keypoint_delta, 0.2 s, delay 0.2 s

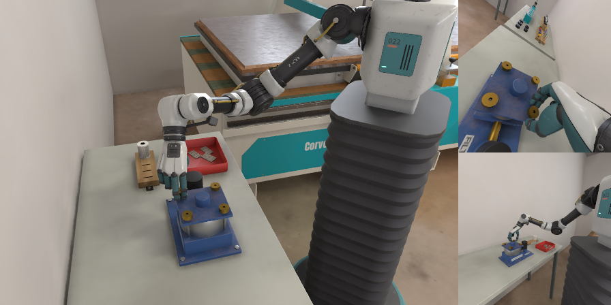R -134 612 784, 0 100 1, 1 1 -100, 29, tips 15 25 125, 24 69 126, 6 69 125, -10 41 66, -21 39 59. Base. Camera 754, 0 53 85, 100 1 0

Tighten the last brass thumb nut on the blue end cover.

R499499500483501470515501527t500505500i500493500m500493500r500499501l501500500 B500500500
